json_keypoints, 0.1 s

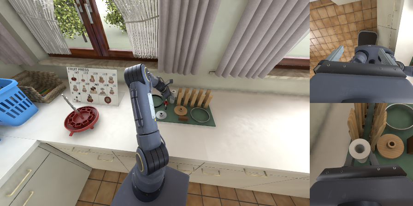R 89 -732 70, -60 -33 -73, -49 87 0, 39. L 336 171 410, 0 0 -100, 0 -100 0, 110. Base. Head -69 46. Camera 1 -77 663, 25 -65 -72, -93 -36 0
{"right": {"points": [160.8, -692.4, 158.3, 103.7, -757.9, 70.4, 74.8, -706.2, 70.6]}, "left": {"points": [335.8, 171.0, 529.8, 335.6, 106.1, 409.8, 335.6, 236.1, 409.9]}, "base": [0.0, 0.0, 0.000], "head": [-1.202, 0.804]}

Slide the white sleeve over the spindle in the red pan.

{"right": {"points": [163.1, -691.0, 177.9, 103.6, -752.4, 90.1, 79.5, -709.2, 90.2]}, "left": {"points": [335.7, 170.6, 529.9, 335.6, 105.6, 409.9, 335.6, 235.6, 409.9]}, "base": [-0.2, 0.0, 0.000], "head": [-1.200, 0.803]}
